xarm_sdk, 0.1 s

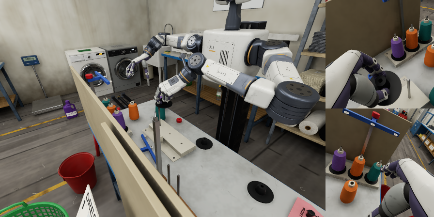R 459 -303 237, 25 22 -94, 96 -19 21, 96, tips 15 -12 123, 21 106 124, 4 106 125, -13 107 122, -28 104 102. L 487 1 205, 1 -37 -93, -97 21 -9, 21, tips 15 -28 124, 24 -63 125, 6 -64 125, -10 -42 56, -22 -42 51. Camera 858 556 535, -48 -73 -49, -82 57 -4
right.set_servo_cartesian([459.1, -302.9, 237.0, 167.7, -14.8, 81.9])
right.set_gripper_position(850)
right.move_thumb(14.9, -12.0, 123.1)
right.move_index(21.1, 105.6, 124.2)
right.move_middle(3.9, 106.3, 125.3)
right.move_ring(-12.5, 106.7, 121.6)
right.move_little(-28.1, 104.4, 102.2)
left.set_servo_cartesian([487.2, 1.1, 205.0, -174.4, -21.1, -103.9])
left.set_gripper_position(184)
left.move_thumb(15.2, -27.9, 123.9)
left.move_index(23.5, -63.3, 125.2)
left.move_middle(6.2, -64.1, 125.5)
left.move_ring(-9.9, -42.3, 56.1)
left.move_little(-22.0, -42.3, 50.8)

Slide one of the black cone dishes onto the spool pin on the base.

right.set_servo_cartesian([458.9, -302.3, 237.2, 167.7, -14.7, 81.9])
left.set_servo_cartesian([486.4, 0.0, 195.0, -174.4, -21.2, -104.2])
left.set_gripper_position(54)
left.move_thumb(16.4, -41.4, 120.4)
left.move_index(22.9, -58.2, 123.7)
left.move_middle(5.6, -56.8, 123.1)
left.move_ring(-10.0, -42.5, 56.0)
left.move_little(-21.6, -42.3, 50.7)
